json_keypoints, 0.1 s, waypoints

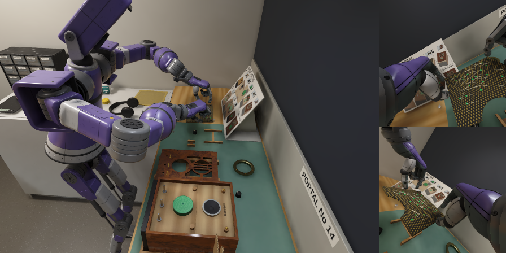R 497 60 1099, 46 37 -81, 67 46 59, 17, tips 14 24 124, 15 69 126, 6 44 74, -10 40 66. L 498 216 1092, 26 -13 -96, -97 -4 -26, 17, tips 14 -25 124, 16 -70 126, 6 -43 74, -10 -40 66. Base. Camera 476 -774 1641, -4 81 -58, 100 7 2
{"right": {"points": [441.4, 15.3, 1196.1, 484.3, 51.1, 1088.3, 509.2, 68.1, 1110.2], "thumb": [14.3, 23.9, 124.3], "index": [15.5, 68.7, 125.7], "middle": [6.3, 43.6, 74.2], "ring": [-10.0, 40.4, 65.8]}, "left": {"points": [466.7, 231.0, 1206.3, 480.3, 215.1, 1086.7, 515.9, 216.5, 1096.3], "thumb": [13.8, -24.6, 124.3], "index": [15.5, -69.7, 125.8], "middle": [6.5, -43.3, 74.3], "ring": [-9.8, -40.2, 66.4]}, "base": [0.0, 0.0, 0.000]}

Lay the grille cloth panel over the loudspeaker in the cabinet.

{"right": {"points": [440.3, 17.6, 1196.4, 488.2, 57.8, 1093.4, 503.0, 67.8, 1106.6], "thumb": [25.3, 31.9, 123.3], "index": [15.3, 69.0, 125.7], "ring": [-10.0, 40.4, 65.9]}, "left": {"points": [467.0, 228.2, 1206.2, 480.7, 211.3, 1086.8, 516.1, 212.8, 1096.3], "thumb": [27.0, -25.5, 123.3], "index": [15.6, -69.3, 125.2], "middle": [6.3, -43.4, 74.0]}, "base": [-1.5, -45.1, 0.000]}
